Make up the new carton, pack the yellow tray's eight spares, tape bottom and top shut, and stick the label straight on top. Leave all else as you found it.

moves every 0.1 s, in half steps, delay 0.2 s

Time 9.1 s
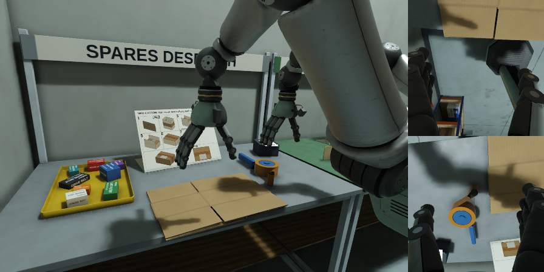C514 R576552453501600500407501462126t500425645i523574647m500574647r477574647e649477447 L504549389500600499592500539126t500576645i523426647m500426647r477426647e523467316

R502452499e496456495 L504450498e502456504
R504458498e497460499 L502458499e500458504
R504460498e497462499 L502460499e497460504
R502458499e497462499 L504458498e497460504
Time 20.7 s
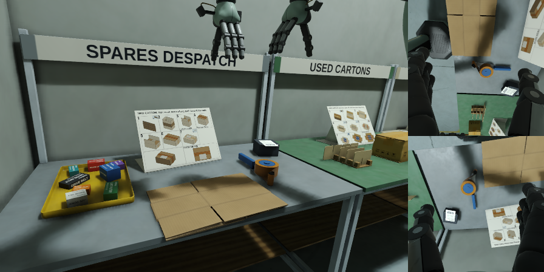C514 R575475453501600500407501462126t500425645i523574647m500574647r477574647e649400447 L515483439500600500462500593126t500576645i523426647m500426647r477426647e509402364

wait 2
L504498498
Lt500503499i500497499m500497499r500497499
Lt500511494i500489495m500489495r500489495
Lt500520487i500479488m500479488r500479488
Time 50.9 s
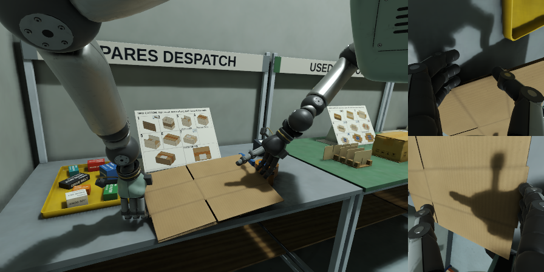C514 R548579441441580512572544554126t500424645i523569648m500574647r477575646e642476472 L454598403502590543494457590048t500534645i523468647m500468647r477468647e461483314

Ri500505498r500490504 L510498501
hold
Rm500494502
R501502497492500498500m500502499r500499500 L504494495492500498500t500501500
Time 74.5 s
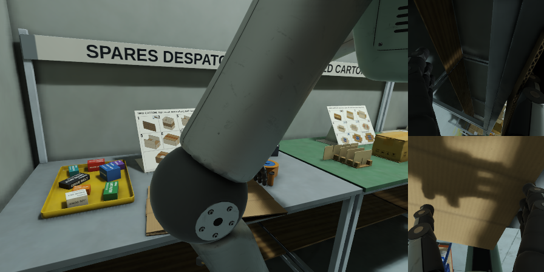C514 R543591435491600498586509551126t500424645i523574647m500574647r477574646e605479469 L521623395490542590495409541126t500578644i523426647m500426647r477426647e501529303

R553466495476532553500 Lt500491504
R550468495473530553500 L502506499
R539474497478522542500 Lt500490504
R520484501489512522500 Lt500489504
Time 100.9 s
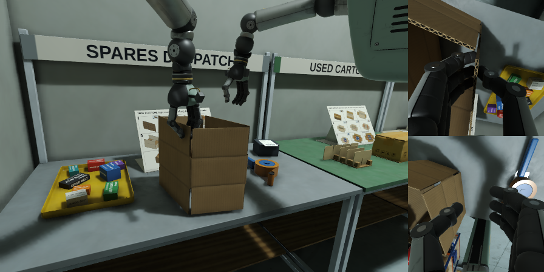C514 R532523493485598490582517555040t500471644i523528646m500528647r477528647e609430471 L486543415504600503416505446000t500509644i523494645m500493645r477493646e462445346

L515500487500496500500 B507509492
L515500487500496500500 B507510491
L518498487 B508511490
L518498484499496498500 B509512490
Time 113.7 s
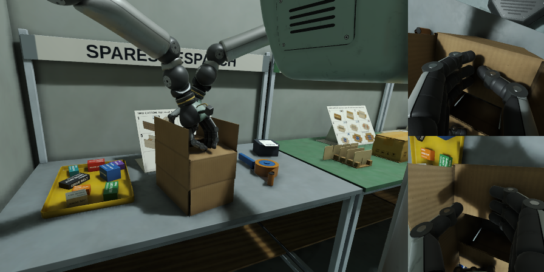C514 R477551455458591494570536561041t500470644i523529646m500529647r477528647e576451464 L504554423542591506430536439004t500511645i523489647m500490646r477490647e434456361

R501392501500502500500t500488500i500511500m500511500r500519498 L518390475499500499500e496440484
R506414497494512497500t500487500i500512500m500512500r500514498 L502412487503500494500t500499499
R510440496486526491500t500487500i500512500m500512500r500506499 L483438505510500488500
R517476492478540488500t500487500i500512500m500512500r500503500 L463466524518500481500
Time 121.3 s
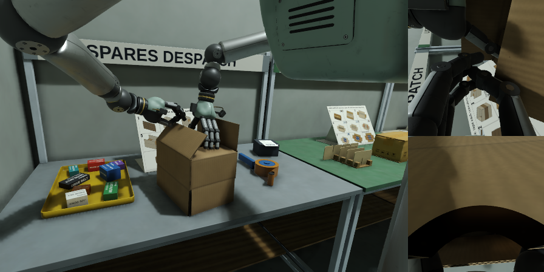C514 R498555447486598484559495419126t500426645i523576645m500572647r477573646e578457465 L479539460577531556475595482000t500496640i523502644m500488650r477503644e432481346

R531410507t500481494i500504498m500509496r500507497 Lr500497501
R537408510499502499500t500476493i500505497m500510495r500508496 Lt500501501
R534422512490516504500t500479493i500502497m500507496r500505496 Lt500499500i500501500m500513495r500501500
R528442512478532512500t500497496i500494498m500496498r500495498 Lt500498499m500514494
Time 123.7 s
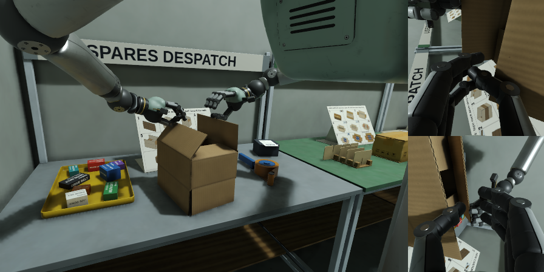C514 R509529454423531444476405481016t500478644i523510647m500511647r477511647e632482460 L479539460577531556475595482000t500497640i523502644m500488650r477502644e432481347

R481522482t500501502
R472518477t500500502
R468518472t500499502m500498499
R467518471t500500502m500498499
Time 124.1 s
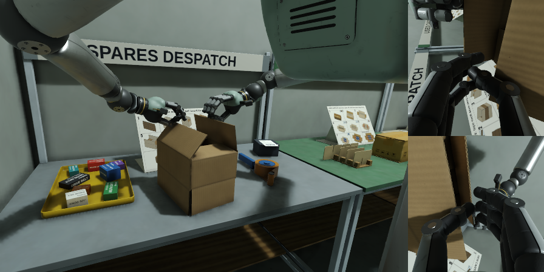C514 R506533452423531444475405481000t500491642i523505647m500506647r477505647e629484460 L479539460577531556475595482000t500497640i523502644m500488650r477502644e432481347

R467518471t500500502 Lt500497499
R470520471t500501502
R471524475t500502501 L507504502500500500500
R472526477500500497500t500502499i500497499m500494498r500497499 L510510505499500501500t500499499m500514494
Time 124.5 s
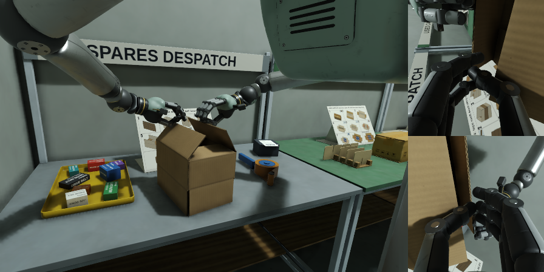C514 R499536447423531444475405481000t500492644i523505647m500507648r477504647e624488460 L479539460577531556475595482000t500497641i523502644m500488650r477502644e432481346

R475528479502500496500t500510494i500492496m500489495r500492496 L515520508497500503500t500499500i500499501m500513495r500499501
R478532480504500496500t500519488i500487493m500484492r500488493 L519528512497500506500e513500529
R482534481504500493500t500523485i500487493m500480491r500487493 L519532512496500507500t500498499i500500501m500514494
R485532484504500493500m500480490 L515532510496498507500t500502501i500498501m500512495r500498501
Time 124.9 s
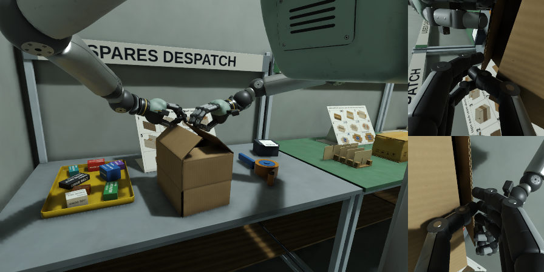C514 R493542443424533445473406480000t500496642i523500645m500508648r477500645e618491459 L481542462577533555473594480000t500497641i523502644m500488650r477502644e433481350

R488528487504500496500t500518488i500496498r500496498 L511528506497498506500t500504502i500497501m500511496r500497501
R492524488503500497500t500515490e482502501 L508524503497500503500
R493524490500500497500t500512492i500501501m500479490r500502501 L506522503499500501500t500499500i500500499m500512495r500500499
R495522491500500497500t500510494i500503502m500480491r500503502 L504520502499500501500t500497499i500502499m500513494r500502499
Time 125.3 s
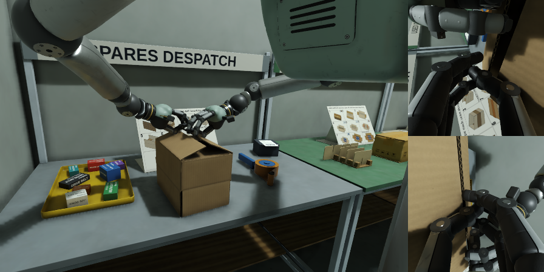C514 R491548441425538446469408477000t500503639i523490640m500511649r477490639e615491460 L484548463575539554468592477000t500498641i523500645m500489650r477500645e435482353

R496516493t500509494r500503502 L503514500t500495498i500503499m500514494r500503499
Rt500505497i500504503m500483493r500504503 Lt500496498
Rt500499500i500507503m500487495r500507503 Lt500501500i500499500m500512495r500499500
Rt500498501i500507503m500488495r500507503 L503502500t500504502i500497501m500510496r500497501
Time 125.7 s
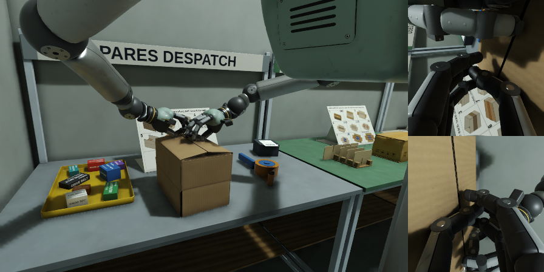C514 R490551440426541446467409476000t500502640i523492641m500511649r477492641e613492460 L484551464574541553467591476000t500497641i523501644m500488650r477501644e436482354

Rt500502499i500504502m500486495r500503502 Lt500503501m500511495
Rt500514491i500495497m500481491r500495497 Lt500495497i500502499m500515493r500502499
R502504496t500515490i500493496m500480491 Lt500493496i500504498r500504498
R503494497t500511494i500496498m500482492r500496498 L499494496t500491495i500506498m500517493r500506498
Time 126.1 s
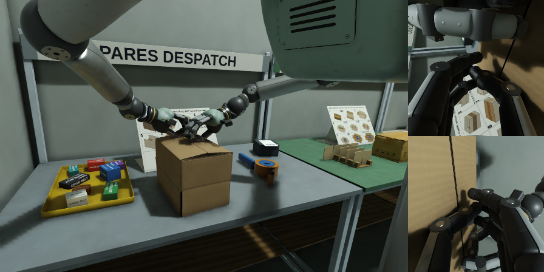C514 R490551440426541446467409476000t500500641i523498644m500510649r477498644e613492460 L484551464574541553467591476000t500499641i523499645m500489650r477499645e436482354

R508468500497500506500t500510494 L493466493506500495500
R517440506493500510500t500509494 L485440487507500490500t500493496i500502499m500516492r500502499
R528422515490500512500t500502498i500505502m500487494r500505502 L475420477509500489500t500500499i500496501m500512494r500496501
R536412521493500513500t500495503i500510504m500492496r500510504 L470412471509500489500t500506503i500492503m500509496r500492503
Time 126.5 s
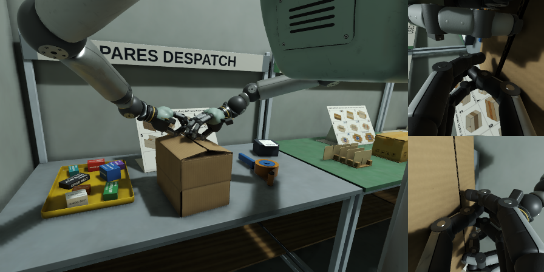C514 R491547441425538446469408477000t500503640i523493642m500511649r477493642e617490460 L483547463575538554469592478000t500497640i523505643m500488650r477505643e434481351

R540410522t500486505i500516505m500499498r500516505 L473410468t500514505i500487504m500503497r500487504
R546418523510496499500t500484504i500516503m500503497r500517503 L487420466496502507500t500516505i500486503m500499498r500486503
R559448522531490490500t500483503i500515502m500506498r500515502 L515450461479502528500t500517503i500486501m500495497r500486501
R570472525551484485500t500485501i500514500m500510499r500514500 L542482455468500544500t500515501i500487500m500491499r500487500e486412505
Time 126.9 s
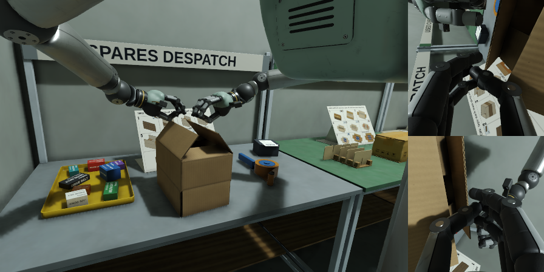C514 R499528446423532445474405480000t500496643i523505646m500511648r477504646e628482461 L477529458576532556474595481000t500503643i523496646m500489648r477496646e427473341

R576488525559478480500t500486500i500513500m500512500r500513500 L555500451462500550500t500514500i500487500m500488500r500487500e499408525
R577492523559476478500t500487500i500513500m500512500r500512500 L557502449460500554500t500514500i500487500m500488500r500487500e513418548
R577494521556472475500t500487500i500512500m500512500r500512500 L557504449460500554500t500513500i500488500m500488500r500487500e525424570
R576494522555470473500t500490500i500509500m500509500r500509500 L555504451460500554500t500513500i500488500m500488500r500488500e543422592
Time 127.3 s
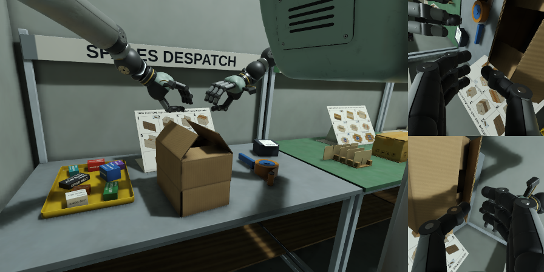C514 R514523452435561453469423444025t500479645i523521646m500521646r477521646e634467463 L485526447560567543446574460023t500521645i523480646m500480647r477480646e426454344

R574494523552468470500t500493500m500506500r500506500 L555506451460500554500t500513500i500488500m500488500r500488500e566420611
R576494522548464469500i500503500e478442512 L558506451460500554500t500513500i500488500m500488500r500488500
R574496521546462467500e474436511 L558508448459500553500t500513500i500488500m500488500r500488500
R565494516540466470500e471436508 L551506455465500547500t500513500i500488500m500488500r500488500e617444610
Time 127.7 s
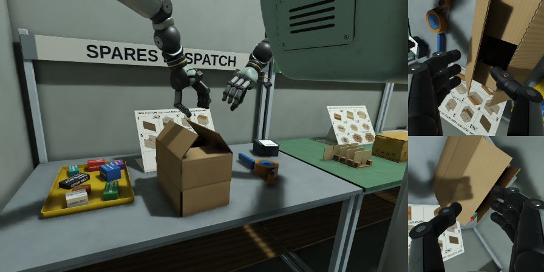C514 R531523457459586470474458413046t500468645i523531646m500531647r477531646e634455464 L496527436526594520423533445051t500535645i523466646m500466647r477466646e439438366

R537496507523480481500e477460505 L530502474479500528500t500513500i500488500m500488500r500488500e577466564
L509500489t500513500i500488500m500488500r500488500e529490522
Lt500510500i500490500m500490500r500490500
R493498496 Lt500507500r500494500
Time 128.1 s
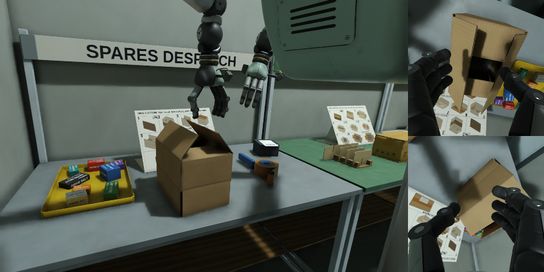C514 R544522461478596485488482402048t500467645i523532646m500532647r477532646e631446465 L504528429499600500419500442079t500549645i523452647m500452647r477452647e454430380

hold
hold
L507498496
L506498495
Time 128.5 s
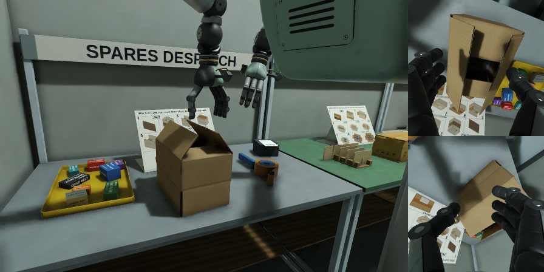C514 R542522461479597485488482402048t500467645i523532646m500532647r477532646e631446465 L503529429500600500419500442095t500557645i523444647m500444647r477444647e455430380

hold
L499498496
hold
hold
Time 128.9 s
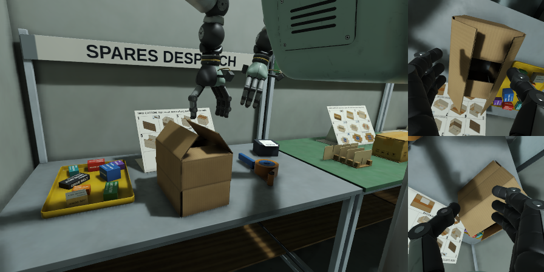C514 R543522461479597485488482402048t500467645i523532646m500532647r477532646e631446465 L504528429500600500419500442095t500557645i523444647m500444647r477444647e455430380

B503503493
B510508478
B517512464
B519513461
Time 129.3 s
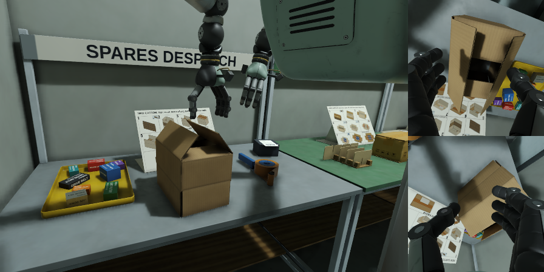C514 R544522462478597486486482403048t500467645i523532646m500532647r477532646e632446464 L505528430500600500418500443096t500557645i523444647m500444647r477444647e454430384

B514510471
hold
hold
hold
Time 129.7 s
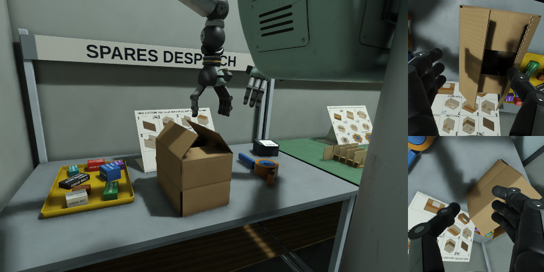C514 R547523468478597487477482404048t500467645i523532646m500532647r477532646e636446461 L505529440500600499413500451096t500557645i523444647m500444647r477444647e452430396

hold
hold
hold
hold
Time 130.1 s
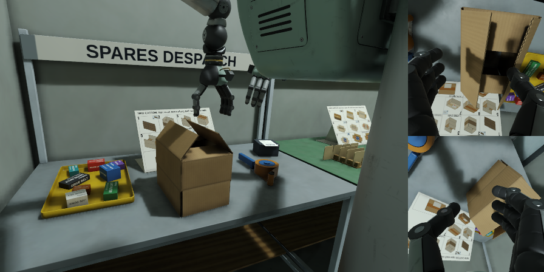C514 R550522466477597488477483404048t500467645i523532646m500532647r477532646e636446460 L508528437500600500413500451096t500557645i523444647m500444647r477444647e452430395

hold
hold
hold
R507530519500514494500e485496506 L501498496
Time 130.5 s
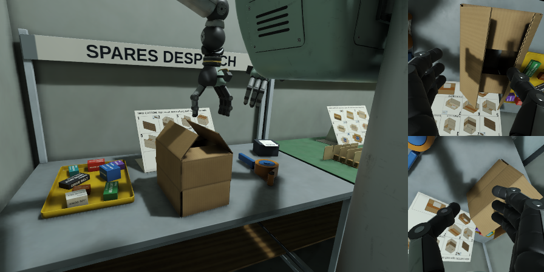C514 R548522467477597487477482404048t500467645i523532646m500532647r477532646e636446461 L506529439500600500413500451096t500557645i523444647m500444647r477444647e452430395

R512564547498528490500e479506509
R513576558498534487500e477516512
R515576557498534487500e471524512
R516574555499534489500
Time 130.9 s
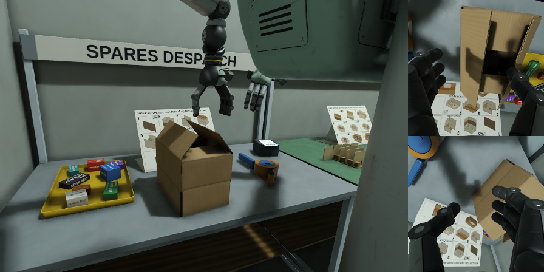C514 R551531473480597489463482409048t500467645i523532646m500532647r477532646e633447462 L507528438500600500413500451096t500557645i523444647m500444647r477444647e452430395

R517572554502534488500
R517572551502534488500
R516570553503534490500
R516572553503534490500
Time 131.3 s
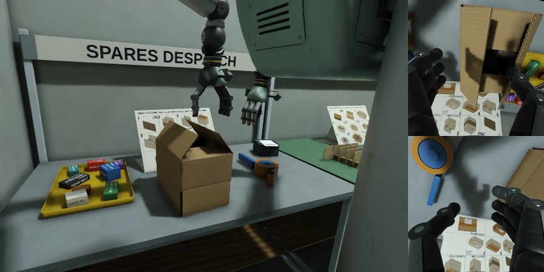C514 R554548486487599492440486421048t500467645i523532646m500532647r477532646e627454464 L507528438500600500413500451096t500557645i523444647m500444647r477444647e452430396

R516574555503534490500
R516574555503536490500
R514572554505536491500
R514572554505534491500
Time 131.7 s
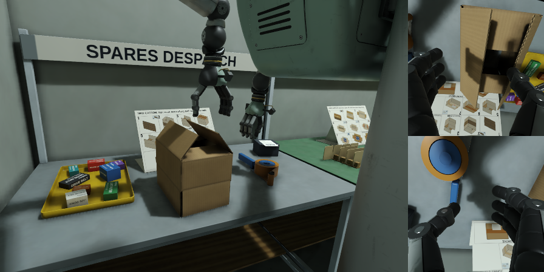C514 R558565499494600496421493440048t500467645i523532646m500532647r477532646e618462466 L507528438500600500413500451096t500557645i523444647m500444647r477444647e452430396

R515566550505532491500
R510540529504520495500
hold
R500496497
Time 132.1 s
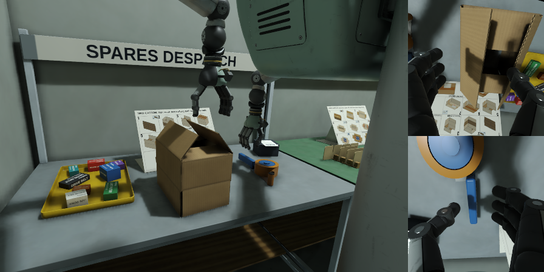C514 R562580511500600499408500461048t500467645i523532646m500532647r477532646e607471466 L507528438500600500413500451096t500557645i523444647m500444647r477444647e452430396

R501496496
hold
hold
R497498497
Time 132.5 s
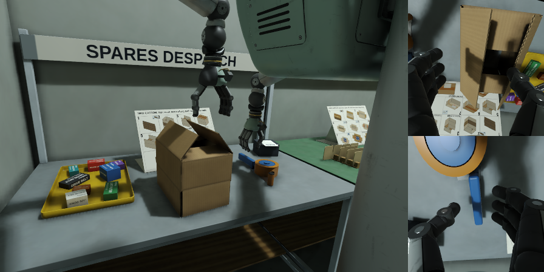C514 R562580511500600500408500462048t500467645i523532646m500532647r477532646e608471466 L507528438500600500413500451096t500557645i523444647m500444647r477444647e452430396

R495496496
hold
R498496496
hold
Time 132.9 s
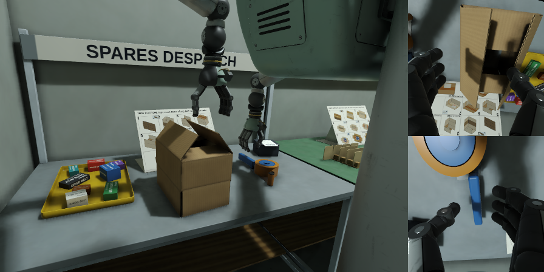C514 R561580511500600500408500462048t500467645i523532646m500532647r477532646e608471466 L507528438500600500413500451096t500557645i523444647m500444647r477444647e452430396

hold
R498530499
R499562502500498500500t500501500i500498500m500498500r500499500
R500568500t500505500i500495500m500495500r500495500
